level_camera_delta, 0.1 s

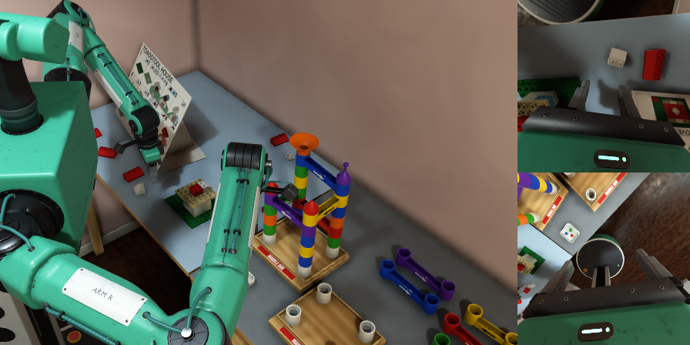R -14 866 793, 0 100 0, 8 0 -100, 110. L -318 1159 1332, 0 100 0, -42 0 91, 48. Base. Camera 1234, 1 65 76, 100 -2 0

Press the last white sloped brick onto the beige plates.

R499500500500500500500 L463511500500506500501 B500500500
